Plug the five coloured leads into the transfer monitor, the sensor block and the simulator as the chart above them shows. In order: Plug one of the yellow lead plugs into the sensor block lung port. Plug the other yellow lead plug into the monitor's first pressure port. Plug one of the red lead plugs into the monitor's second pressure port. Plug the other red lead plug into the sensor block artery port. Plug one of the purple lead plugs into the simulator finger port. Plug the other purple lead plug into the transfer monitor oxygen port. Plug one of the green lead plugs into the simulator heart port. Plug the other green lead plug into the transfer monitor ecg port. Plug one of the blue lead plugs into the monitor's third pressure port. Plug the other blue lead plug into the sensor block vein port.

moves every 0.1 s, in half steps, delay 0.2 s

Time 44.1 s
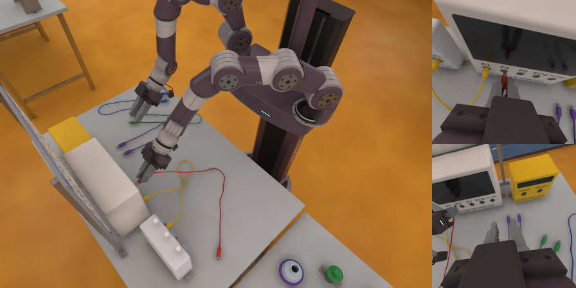C554 R426698425446567449432500573027e474593461 L437716369446568451432500574014e510622402

L504496498
hold
L504498498
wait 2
L502514498
L502530498500498500500
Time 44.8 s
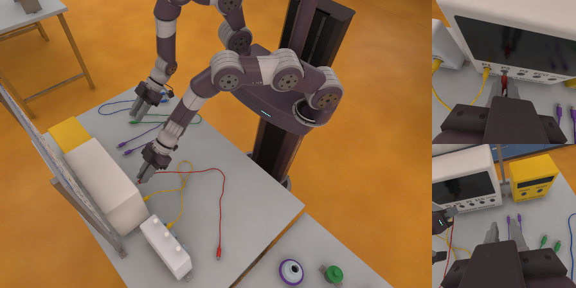C554 R426698425446567449432500573027e474593461 L437716369446568451432500574014e511622402

L498540498498498502500
L496540496
L495528492500500502500
L493514490
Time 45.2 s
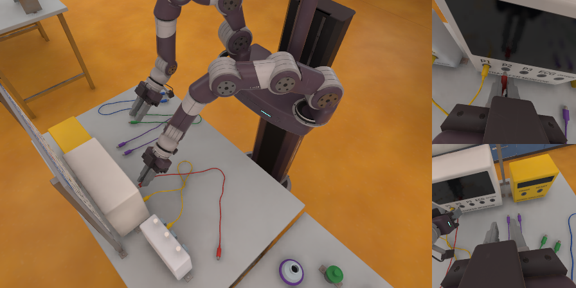C554 R426698425446567449432500573027e474593461 L436724368447568449431500573014e509630402

L493504492
L493498492
L493498492
L493498492
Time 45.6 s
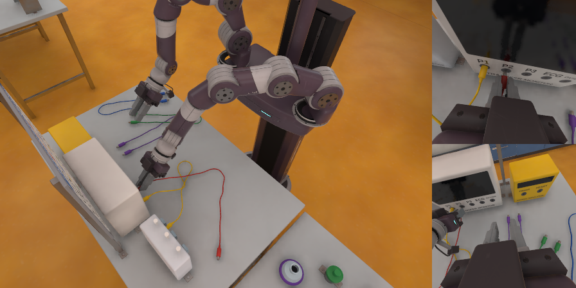C554 R426698425446567449432500573027e474593461 L434726366446568450431500573014e508633400

L493498490
L493498488
L493498488
L491498487
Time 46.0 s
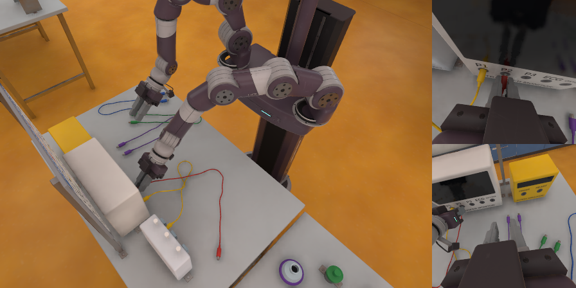C554 R426698425446567449432500573027e474593461 L433726365446568450432500573014e508634399

L489498485
L489498483
L493498488
hold
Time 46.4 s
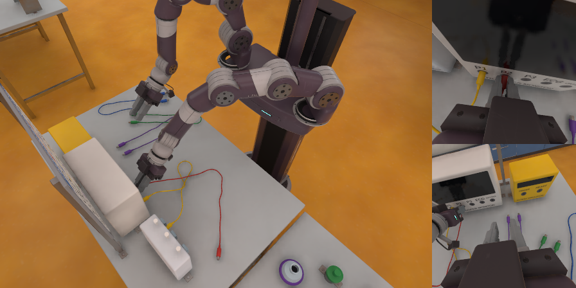C554 R426698425446567449432500573027e474593461 L432726364447568450432500573014e508635399

hold
hold
L500498494
L506498500
hold
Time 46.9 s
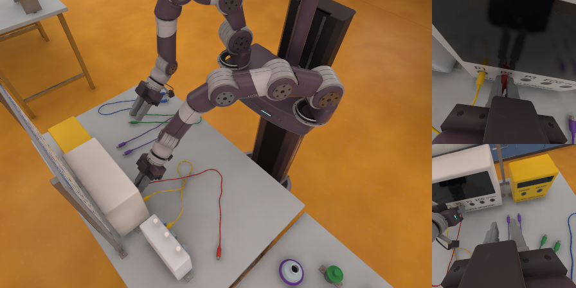C554 R426698425446567449432500573027e474593461 L432726364446568450432500573014e508635399

L506498500
L506498500
hold
L506498500500498500515
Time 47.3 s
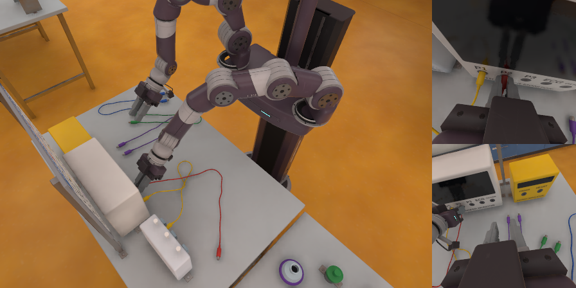C554 R426698425446567449432500573027e474593461 L432726364446567450432500573014e508635399

hold
hold
hold
L504496502
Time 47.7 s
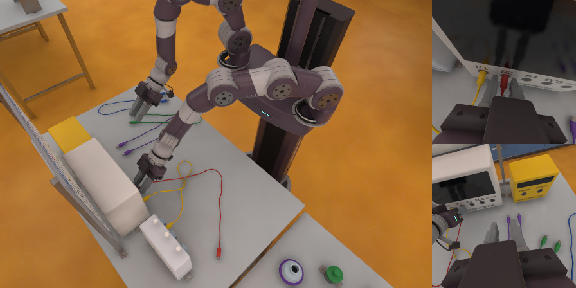C554 R426698425446567449432500573027e474593461 L432726364446568449431500572029e508635399

L515482509
L529468516
L551458511500496500500
L574456497500488500500
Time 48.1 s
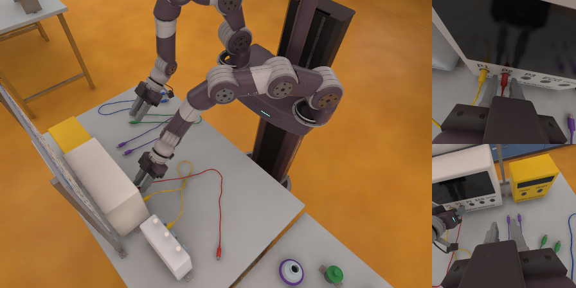C554 R426698425446567449432500573027e474593461 L435723366446567449431499573029e509630400

L592466470500480500500
L602482446500472500500
L604494432500470498500
L605498424498468498500
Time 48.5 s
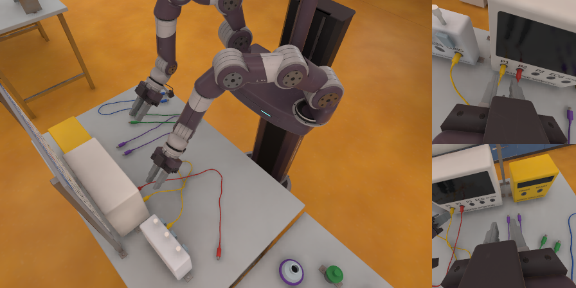C554 R426698425446567449432500573027e474593461 L455716359454567442421499561029e514618399

L605500424498468500500
L605500426498468500500
L605500426500468498500
L605502426500468498500
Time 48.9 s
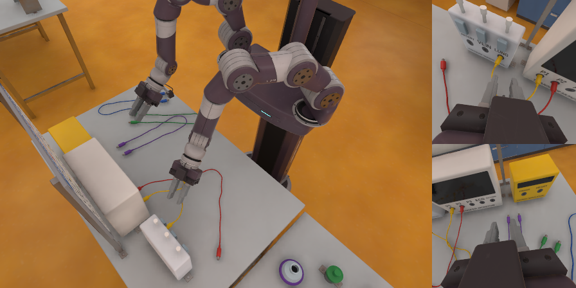C554 R426698425446567449432500573027e474593461 L477716343468567433409499542029e519614391

L603510426498470500500
L601516428498470500500
L592526436500472500500
L579532449500476498500
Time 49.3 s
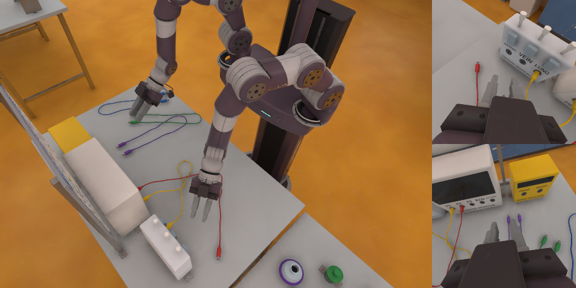C554 R426698425446567449432500573027e474593461 L497719328483567428403499522029e524614380

L558530464498482498500
L540524476498488500500
L523516487
L514510493500498500500
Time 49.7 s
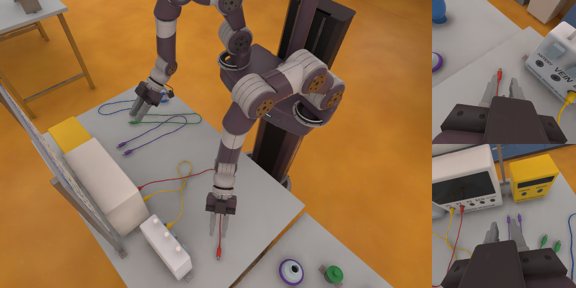C554 R426698425446567449432500573027e474593461 L507725321491567426401500512029e526619373

hold
L504502498
hold
hold
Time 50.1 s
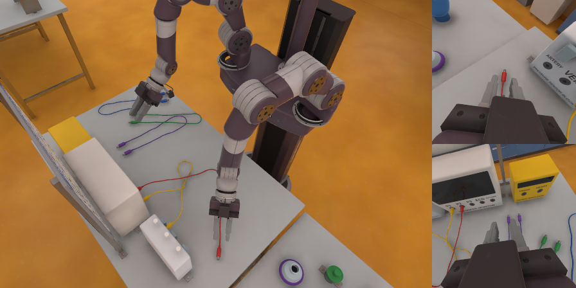C554 R426698425446567449432500573027e474593461 L509726320492567426401500511029e527621371

hold
hold
hold
L502498502
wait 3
L499514492
L495530482
L496542474
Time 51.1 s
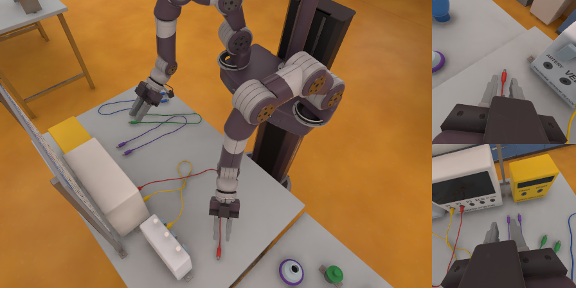C554 R426698425446567449432500573027e474593461 L508727319492567426401500511029e526622371

L496544474
L499538482
L501524490500502500500
L500514494
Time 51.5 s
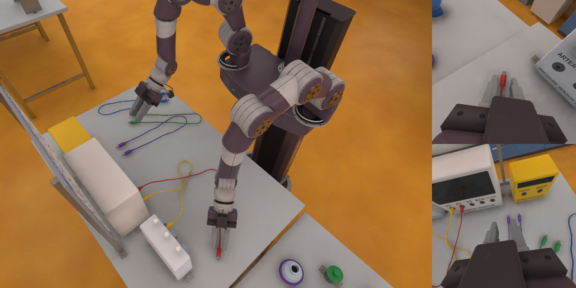C554 R426698425446567449432500573027e474593461 L507736314492567426401500511029e526632367

L500508496
hold
L502500500
hold
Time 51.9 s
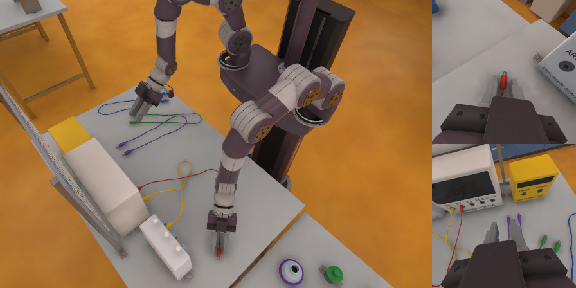C554 R426698425446567449432500573027e474593461 L507739313492567426401500512029e526634366

L502500500
hold
hold
L502498500502500500472
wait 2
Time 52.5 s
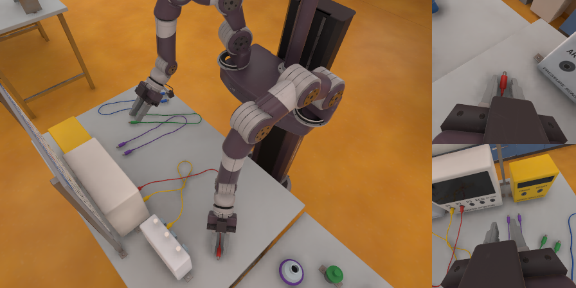C554 R426698425446567449432500573027e474593461 L507739313492568427401500512014e526634366

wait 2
L498476500
L496452500500504502500
L490438501500520500500
L484432503500538500500
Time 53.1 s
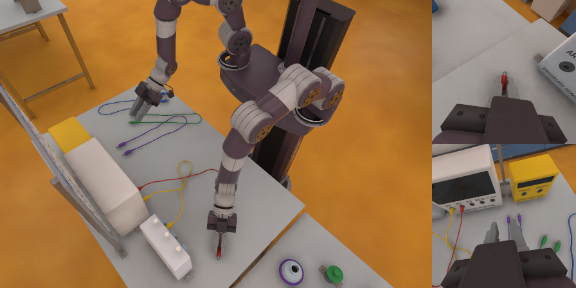C554 R426698425446567449432500573027e474593461 L506736313491568427401500512013e527629366

L474430506500554500500
L465434512500562502500
L455450517500562502500
L447468519500558502500
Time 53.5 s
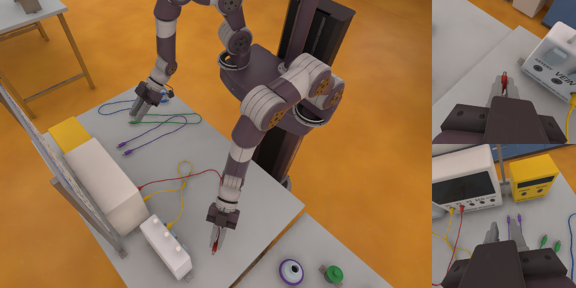C554 R426698425446567449432500573027e474593461 L501722314470567433409500541013e535616365

L451484511500542500500
L462494502500528500500
L474498494
L486500493502506502500
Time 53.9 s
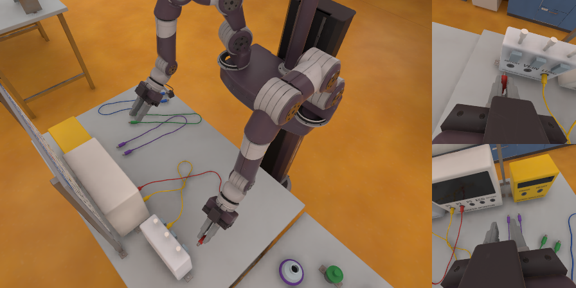C554 R426698425446567449432500573027e474593461 L491716317448567447429501570013e538613363

hold
L498498498
L500498500
hold
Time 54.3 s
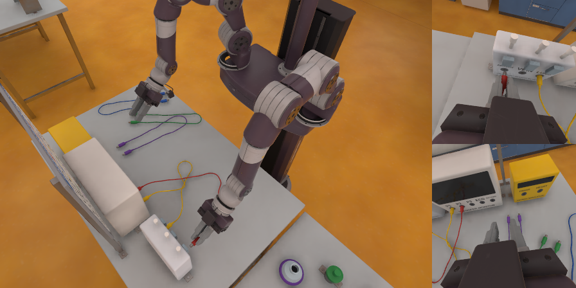C554 R426698425446567449432500573027e474593461 L488716315445567450432499574013e538614362

hold
hold
L500514500498500500500
L498530498
L494538496
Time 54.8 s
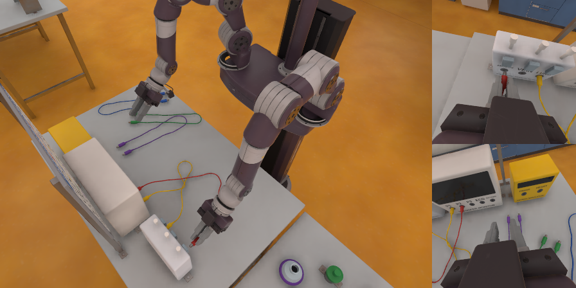C554 R426698425446567449432500573027e474593461 L488717315445567450432500574013e538615362

L492538494
L491526491
L491512491
L491502491
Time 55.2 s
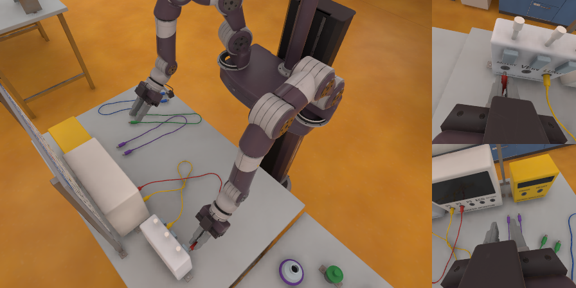C554 R426698425446567449432500573027e474593461 L485725313445567449432500574013e536623360

L492500494
L493498492
L493498492
L493498492500500502500
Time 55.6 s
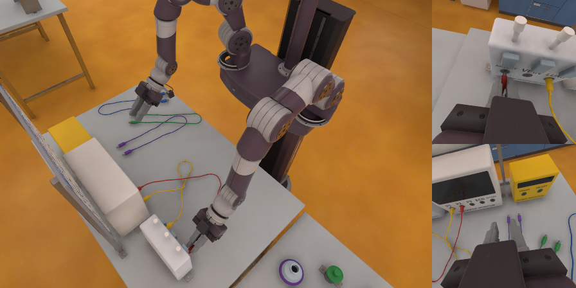C554 R426698425446567449432500573027e474593461 L484726311445567449432500573013e535624359

L491498489
L489498487
L489498487
L487498487
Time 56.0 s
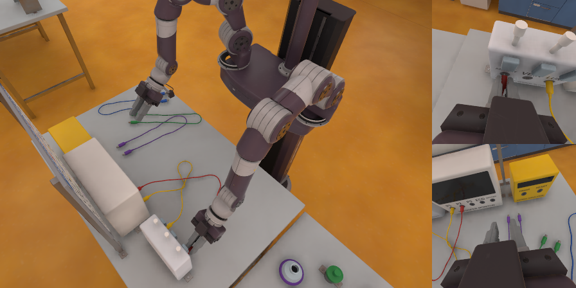C554 R426698425446567449432500573027e474593461 L483726311445567450432500574013e535625359

L487498487
hold
L493498492
hold
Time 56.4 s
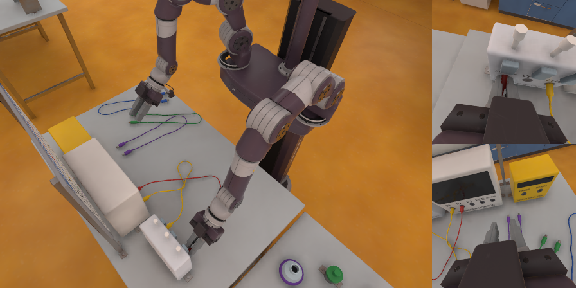C554 R426698425446567449432500573027e474593461 L482726310445567450432500573013e535625359

hold
L498498498
L504498502
hold
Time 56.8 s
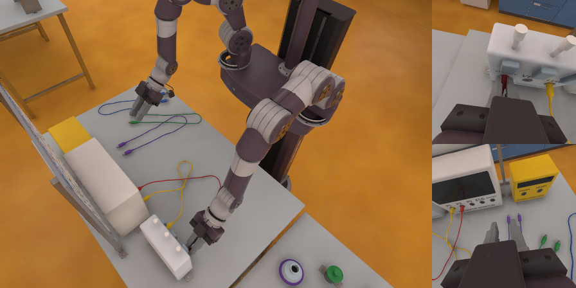C554 R426698425446567449432500573027e474593461 L482726310445567450432500573013e535625359

L504498504
hold
hold
R492518503 L504498502500500500515
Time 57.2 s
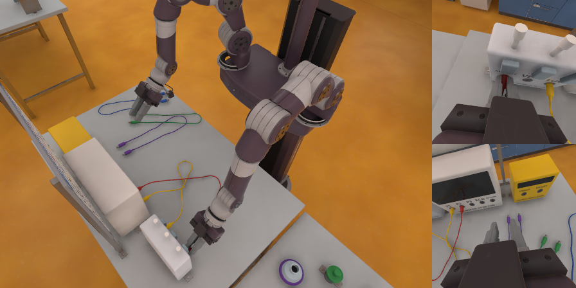C554 R426698425446567449432500573027e474593461 L482726310445566449432500573013e535625359

R480540505 L506496504
R466562506500504500500 L515482513
R455578507500506500500 L527466522
R451586509502508500500e466548496 L545452525e518444505
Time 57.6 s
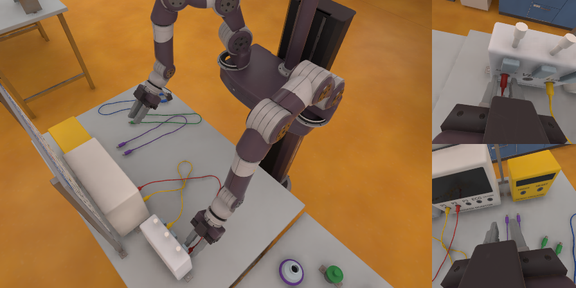C554 R422706425445567449432501574027e468600461 L483724311445566449432500573028e535623360

R451582511502510500500 L564444528
R461564510500510502500 L585438523
R474544506 L597438518
R484524505 L603440513
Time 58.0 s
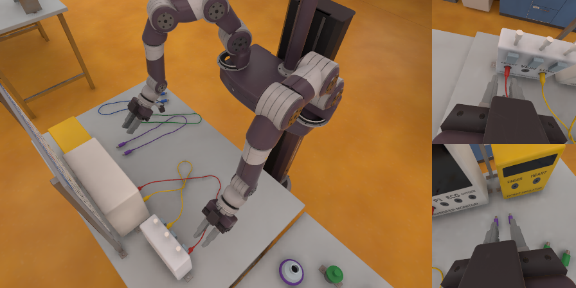C554 R411723427443567453437500578027e459617460 L496713317445566449432500573028e542609361

R492514503502502500500 L602444508502500498500
R496506502 L588454508
L574462505
L554472503
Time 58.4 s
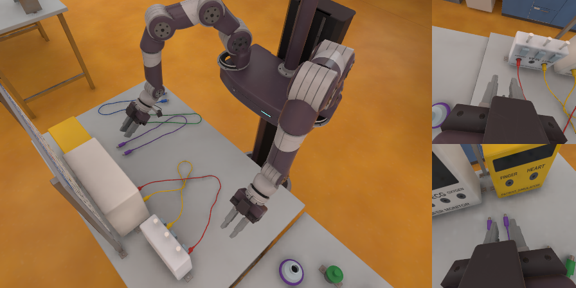C554 R408727428442568454438500578027e458621460 L517702319445567450432500573028e557597362

Re488498495 L534482502e518488505
L518490501
hold
hold
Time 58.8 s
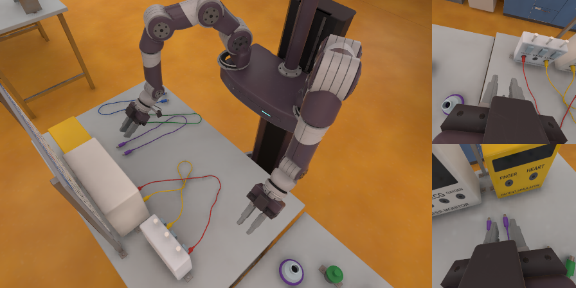C554 R408727428442567454438500579027e456621459 L525698319446567450432500573028e564592363

hold
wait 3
R502500500
hold
R502498500
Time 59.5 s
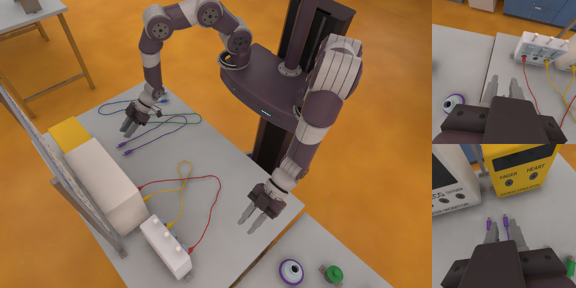C554 R408727428442568454438500578027e456621459 L525698319446567450432500573028e564592363

hold
hold
R494514496
R487530491
R481540489498498500500
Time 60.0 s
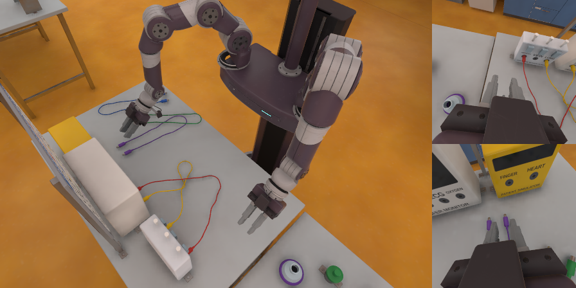C554 R408728427442568454438500578027e456622458 L525698319446567450432500573028e564592363

R481544489
R487534491
R492522494
R496512496
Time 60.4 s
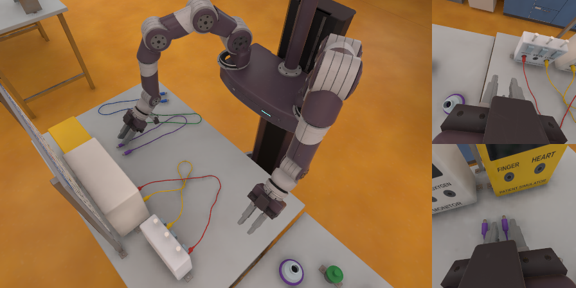C554 R404737424443567453437501578027e453632457 L525698319446567450432500573028e564592363

R498506498
R500502500
hold
hold
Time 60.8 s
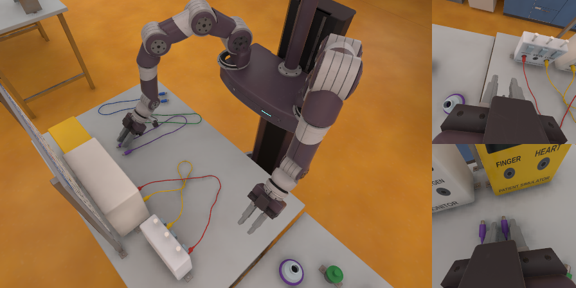C554 R403739424443567453437500578027e453634457 L525698319446567450432500573028e564592363

hold
R500500500500500500472
R500502500502500500500
R500502500
hold
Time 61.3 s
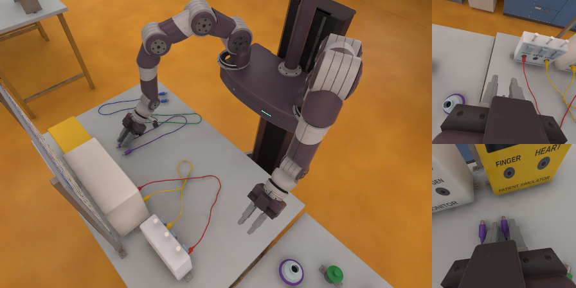C554 R403740424443567453437500578014e453634457 L525698319446567450432500573028e564592363

hold
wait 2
R498480502
R494454502
R490426499500496500500
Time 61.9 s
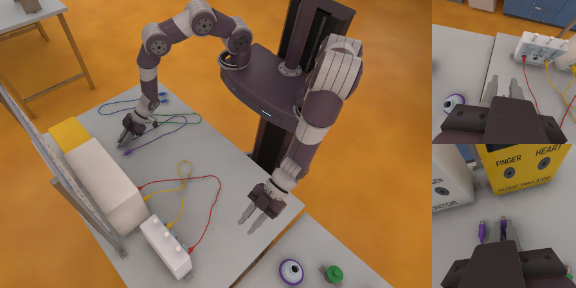C554 R402739424442568454437500578013e453633457 L525698319446567450432500573028e564592363

R484412501498494500500
R468416504498492498500
R452430505500490498500
R450458501
